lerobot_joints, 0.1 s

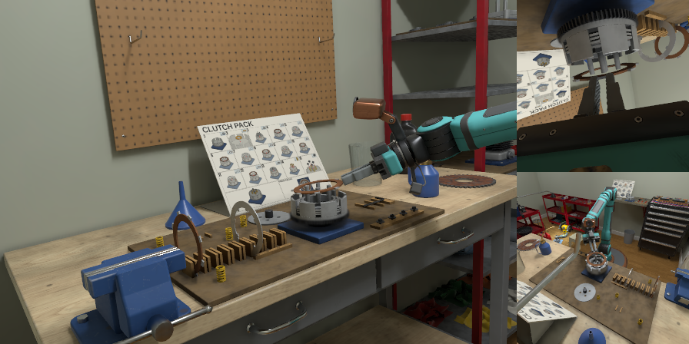R joints -4 -17 123 73 33 -86, 629 159 136, 72 58 -37, -63 78 -1, 11. Camera 3 968 361, 75 -64 -19, -66 -75 -8
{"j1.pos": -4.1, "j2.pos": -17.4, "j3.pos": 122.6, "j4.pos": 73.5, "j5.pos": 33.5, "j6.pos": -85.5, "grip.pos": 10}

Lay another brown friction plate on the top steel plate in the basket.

{"j1.pos": -4.0, "j2.pos": -17.2, "j3.pos": 122.9, "j4.pos": 74.4, "j5.pos": 33.8, "j6.pos": -86.4, "grip.pos": 0}
